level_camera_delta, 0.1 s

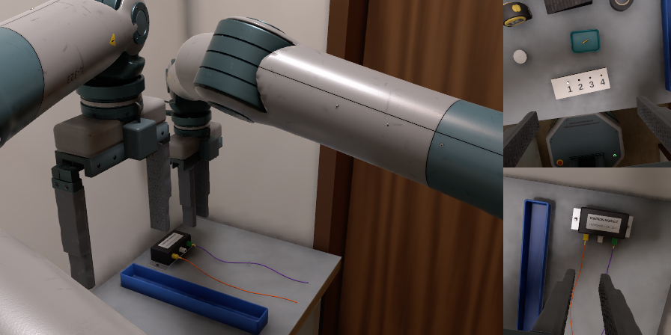R -96 509 930, 1 100 0, 46 0 89, 32. L -143 354 568, 0 100 0, 46 0 89, 128. Camera 1450, 1 40 91, 100 -1 0

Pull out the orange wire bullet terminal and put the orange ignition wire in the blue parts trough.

R472517508500500501500 L500500500
